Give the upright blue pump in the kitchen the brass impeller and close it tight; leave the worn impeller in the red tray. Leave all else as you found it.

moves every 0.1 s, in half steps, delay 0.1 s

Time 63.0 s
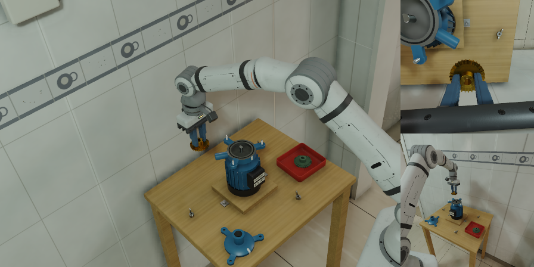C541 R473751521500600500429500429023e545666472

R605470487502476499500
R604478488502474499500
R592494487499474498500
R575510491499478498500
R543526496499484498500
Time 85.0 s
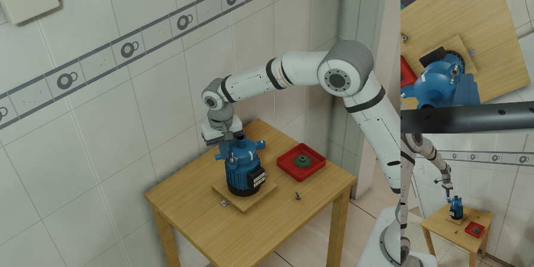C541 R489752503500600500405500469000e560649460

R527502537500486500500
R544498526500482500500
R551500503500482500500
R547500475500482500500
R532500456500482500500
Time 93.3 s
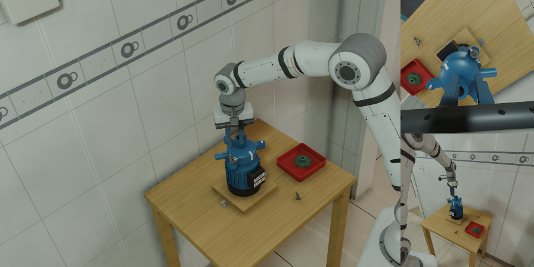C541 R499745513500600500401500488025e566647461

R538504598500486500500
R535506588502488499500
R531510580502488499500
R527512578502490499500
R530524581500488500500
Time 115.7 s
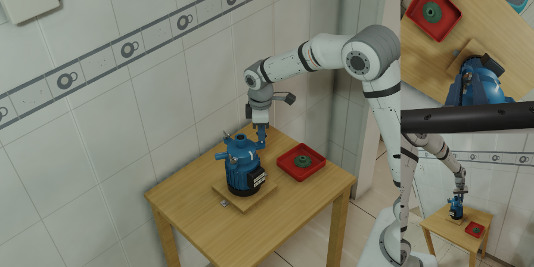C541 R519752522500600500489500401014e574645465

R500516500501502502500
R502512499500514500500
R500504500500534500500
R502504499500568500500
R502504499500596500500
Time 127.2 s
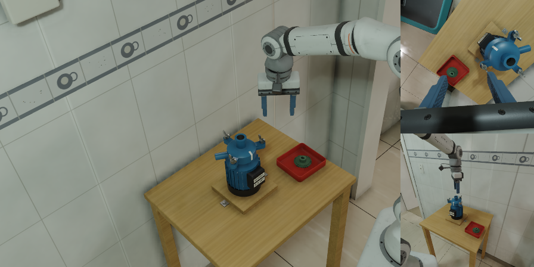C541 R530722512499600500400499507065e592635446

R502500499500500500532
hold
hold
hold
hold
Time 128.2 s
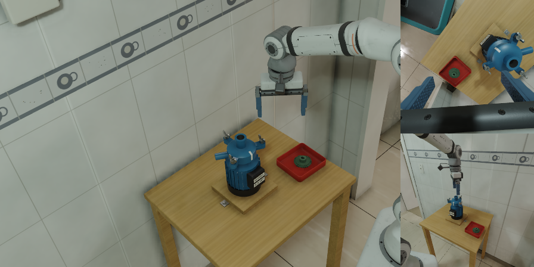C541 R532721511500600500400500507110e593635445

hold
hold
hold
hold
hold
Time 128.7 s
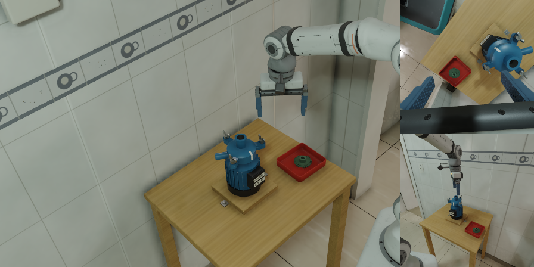C541 R532721511500600500400500507110e593635445

done
